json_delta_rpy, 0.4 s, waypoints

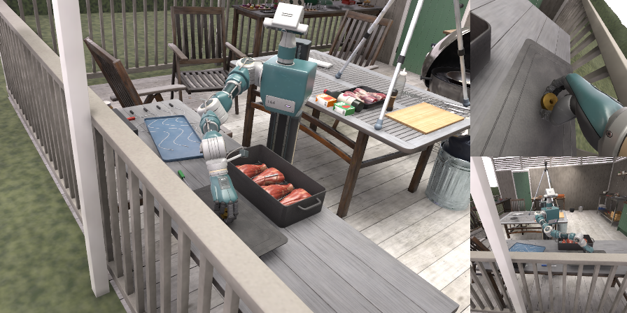R 734 75 66, -2 0 -100, 65 76 -2, 26, tips 15 25 124, 23 67 125, 5 66 125, -10 41 57, -22 41 52. Base. Camera 1689 469 888, -80 -32 -50, -42 90 8

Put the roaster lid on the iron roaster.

{"arm": {"position": {"x": -33.8, "y": 6.7, "z": 100.4}, "rotation": {"roll": -0.7, "pitch": 0.2, "yaw": -0.9}, "grip": 0.11, "thumb": {"thumb_x": 2.9, "thumb_y": 30.0, "thumb_z": -11.0}, "index": {"index_x": -2.0, "index_y": -16.0, "index_z": -5.0}, "middle": {"middle_x": -0.1, "middle_y": -13.9, "middle_z": -5.9}, "ring": {"ring_x": -0.5, "ring_y": 1.3, "ring_z": -1.3}, "little": {"little_x": 0.3, "little_y": 0.1, "little_z": -0.2}}, "base": {"forward": -0.2, "left": -0.1, "turn_left": 0.0}}
